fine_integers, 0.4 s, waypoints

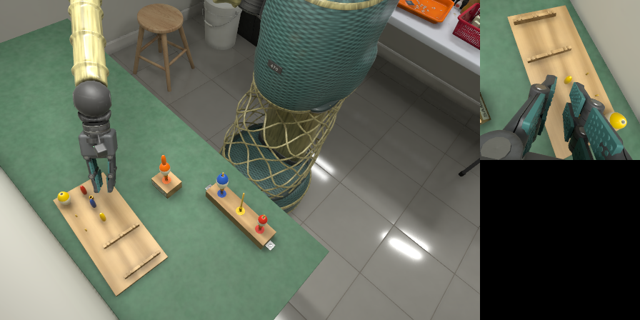R 856 -56 924, 34 39 -86, 74 -67 -1, 21. Base. Camera 1005 439 1735, -48 -30 -82, -67 73 13
85578,-5606,92424,-25850,-11510,-7149,2119,0,0,0

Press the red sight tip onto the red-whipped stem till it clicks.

90171,-13173,88771,-25495,-12163,-7059,2119,7,0,0
